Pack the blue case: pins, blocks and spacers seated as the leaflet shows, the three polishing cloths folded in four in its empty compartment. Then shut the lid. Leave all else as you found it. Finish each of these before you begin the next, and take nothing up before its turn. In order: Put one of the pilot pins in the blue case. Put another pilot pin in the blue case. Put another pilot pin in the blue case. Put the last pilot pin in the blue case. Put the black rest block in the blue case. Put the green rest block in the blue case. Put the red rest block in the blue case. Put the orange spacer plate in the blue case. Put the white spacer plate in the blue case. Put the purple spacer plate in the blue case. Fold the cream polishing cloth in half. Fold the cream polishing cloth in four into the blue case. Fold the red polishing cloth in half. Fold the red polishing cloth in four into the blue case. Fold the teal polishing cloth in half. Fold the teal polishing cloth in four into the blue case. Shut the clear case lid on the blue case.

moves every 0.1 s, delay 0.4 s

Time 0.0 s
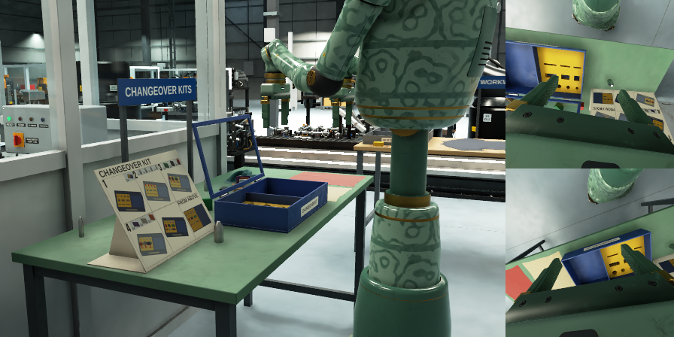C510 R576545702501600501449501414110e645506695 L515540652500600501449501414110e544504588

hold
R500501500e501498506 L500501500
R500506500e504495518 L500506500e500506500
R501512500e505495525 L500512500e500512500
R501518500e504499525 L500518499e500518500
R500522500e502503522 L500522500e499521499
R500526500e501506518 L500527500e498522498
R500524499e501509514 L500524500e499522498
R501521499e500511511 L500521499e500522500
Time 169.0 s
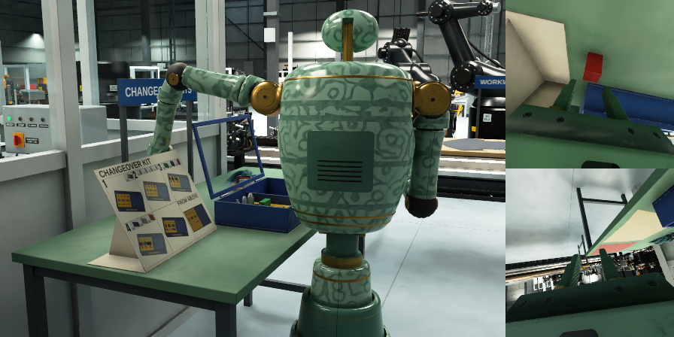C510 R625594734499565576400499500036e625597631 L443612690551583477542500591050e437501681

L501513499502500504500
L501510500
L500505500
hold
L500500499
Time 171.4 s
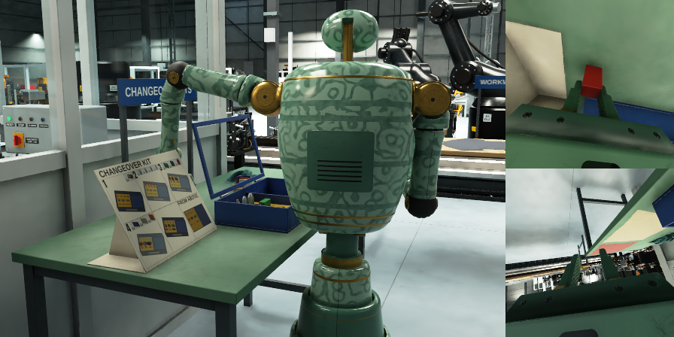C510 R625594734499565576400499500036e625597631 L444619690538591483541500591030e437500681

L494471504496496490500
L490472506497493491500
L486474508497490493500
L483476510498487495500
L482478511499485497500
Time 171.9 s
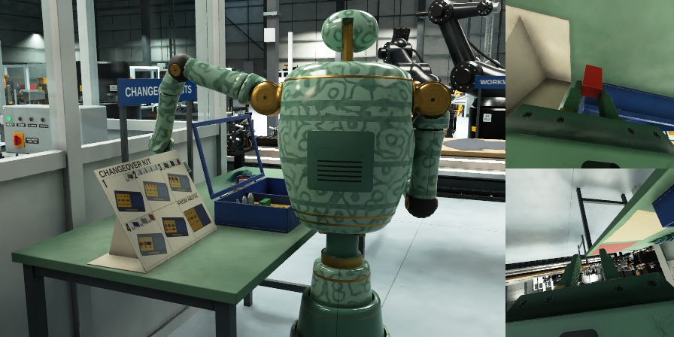C510 R625594734499565576400499500036e625597631 L443607690548585479541500591030e439494680

L482480511500485498500
L482481512500485498500
L482483511500485498500
L482484511500484499500
L483484511500484499500
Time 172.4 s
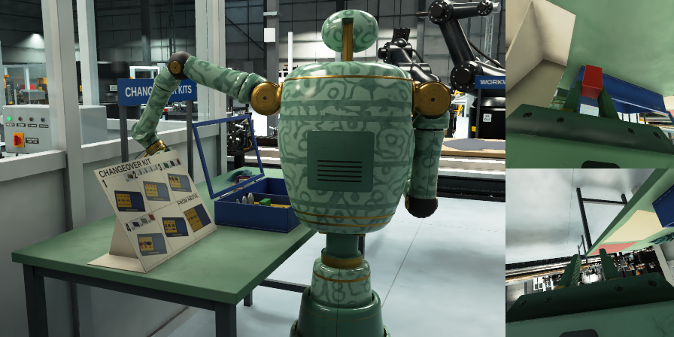C510 R625594734499565576400499500036e625597631 L434592696561578489519500598030e439492679

L483483509500485499500
L483483506500485500500
L483482504500484501500
L483482502500484501500
L484481499500485502500
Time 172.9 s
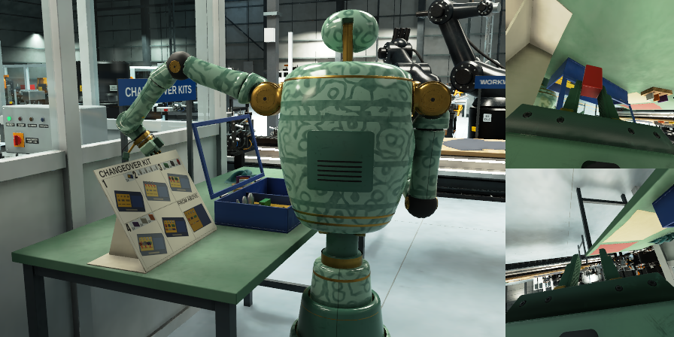C510 R625594734499565576400499500036e625597631 L424583702564576507490500599030e439492677

L484481497500485502500
L484480495499485502500
L485479493499485502500
L485479491498485503500e507485499
L486479488498485503500
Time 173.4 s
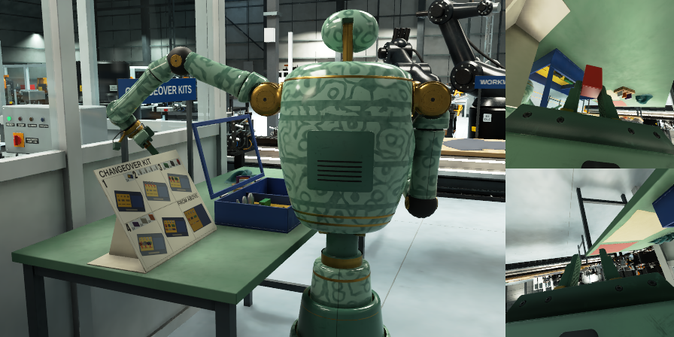C510 R625594734499565576400499500036e625597631 L415574703558578524462500592030e440489675

L486479487498485503500
L486478485497485503500
L486478484497485503500
L487477483497486503500
L488478482497486503500
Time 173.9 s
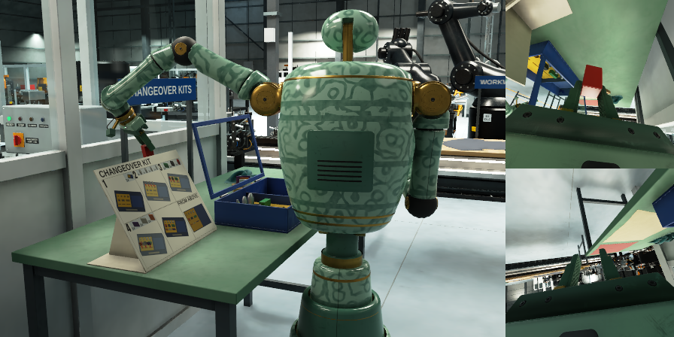C510 R625594734499565576400499500036e625597631 L407563698545581537437500578030e443481673

L489479481496487503500
L490481482496488502500
L492484485497490502500
L494487488497492502500
L496491490498495501500
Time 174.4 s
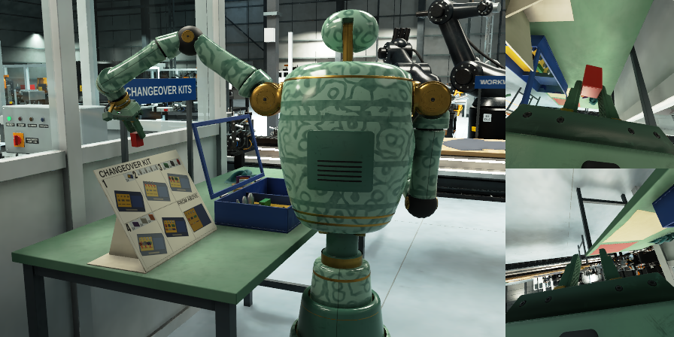C510 R625594734499565576400499500036e625597631 L399552690530585542419499558030e448473671

L497493493499496500500
L498496496499498500500
hold
hold
hold
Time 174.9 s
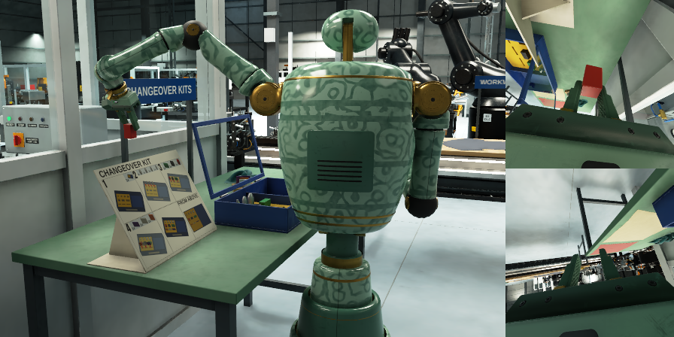C510 R625594734499565576400499500036e625597631 L396545683521588542411500545030e451469671

B500496500
B500487500
B501478500
B502470500
B502462500
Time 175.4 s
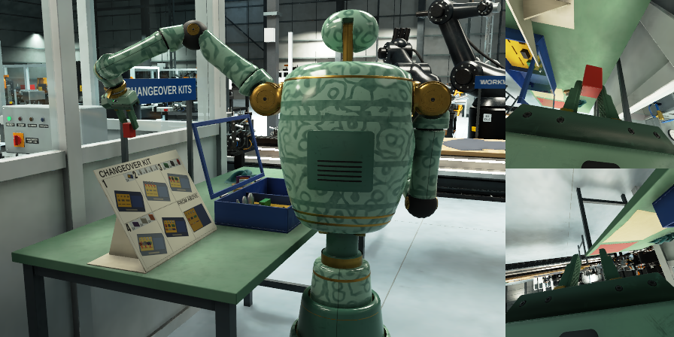C510 R625594734499565576400499500036e625597631 L395544682521589541410500544030e451469671

B502454500
B502448500
B502444500
B502440500
B502438500
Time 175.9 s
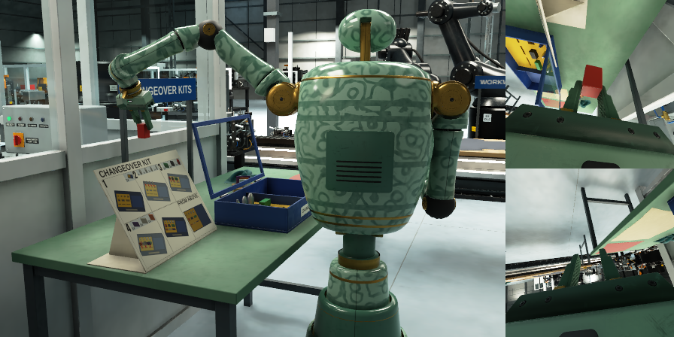C510 R640594731500565576400499500036e637597628 L410545679521589541410500544030e464469668

B502438500
B503439500
B503441500
B502445500
B502450500
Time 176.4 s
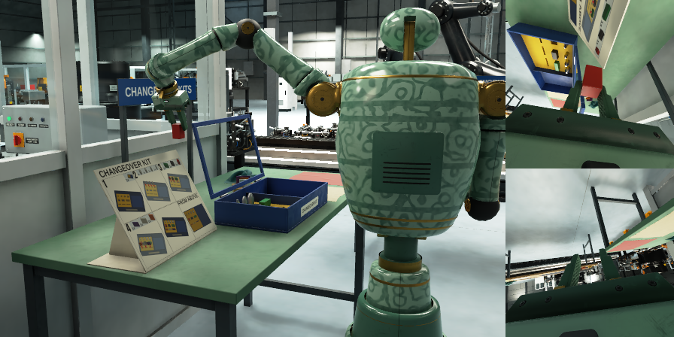C510 R671594724499565576400499500036e667597622 L441544672521589541410500544030e493469662

B502456500
B501463500
B501472500
B501481500
B500490500
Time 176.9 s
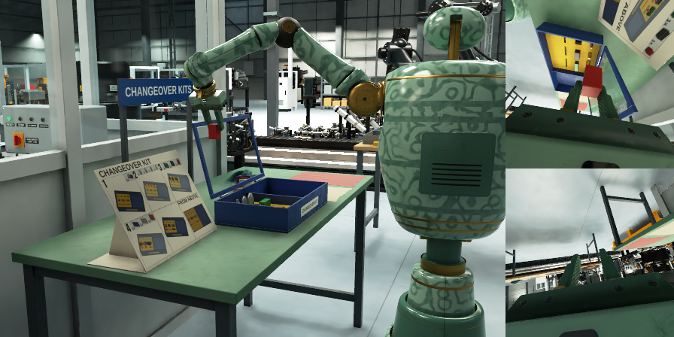C510 R700594718499565576400499500036e697597616 L470544666520589541410500544030e523469656

hold
hold
hold
hold
hold
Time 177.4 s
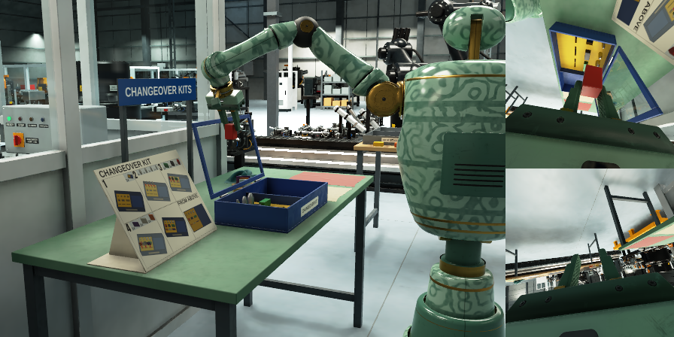C510 R711594715499565576400499500036e710597613 L481544664520589541410500544030e536469653

hold
L500500500
L501502501
L503506502
L504510503
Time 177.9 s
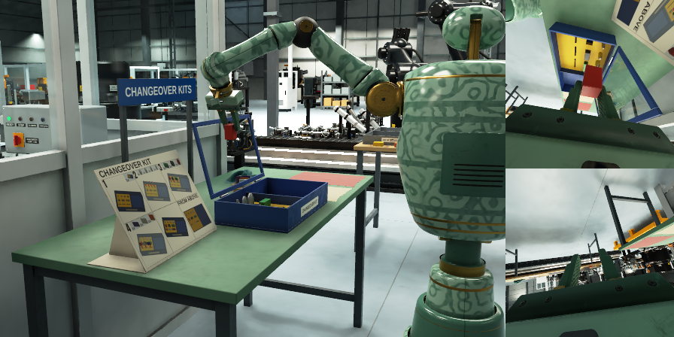C510 R711594715499565576400499500036e710597613 L481544664521589541410500544030e536469653

L505513504
L506517505
L507520507
L508523509499499501500
L509524509
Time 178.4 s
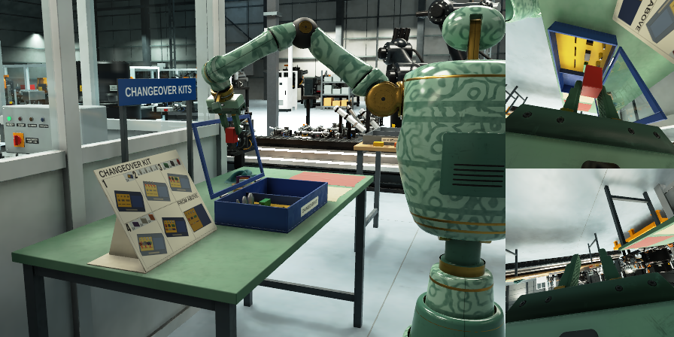C510 R710594715499565576400499500036e710597613 L482548665521589541410500544030e536469653

L510524509
L509524509
L508524510
L509524512499499500500
L509524513
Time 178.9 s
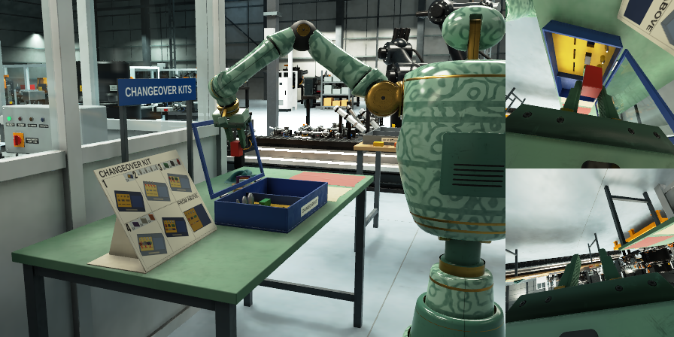C510 R710594715499565576400499500036e710597613 L486560669519589541410500544030e536471657

L508523513499499501500
L507524512499499501500
L506525510499499501500
L505525508
L504526506
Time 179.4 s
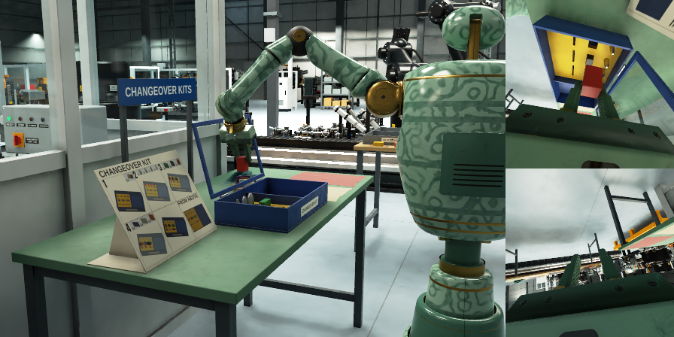C510 R710594715499565576400499500036e710597613 L490573676519590540410500543030e534475661

L503527505499500501500
L502528504
L502528502
L501527501500499500500
L501526501
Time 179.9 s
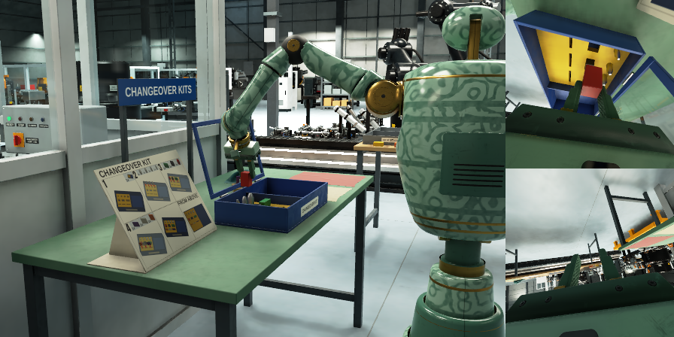C510 R710594715499565576400499500036e710597613 L493588681518590539409500542030e531481663

L501524500
L500520500
L500516499
L500512499
L500508499
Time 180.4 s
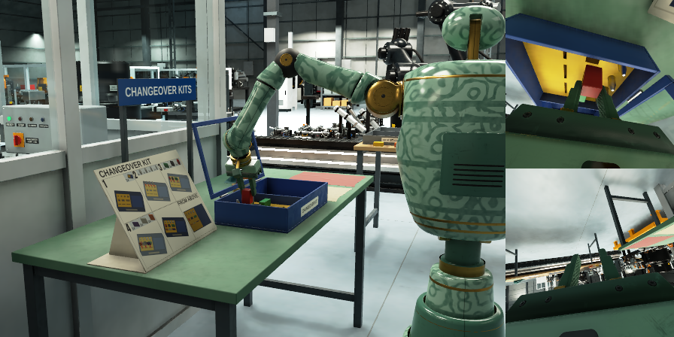C510 R710594715499565576400499500036e710597613 L494601682517591538409500541030e525491662

L500504500
hold
hold
hold
L501500499
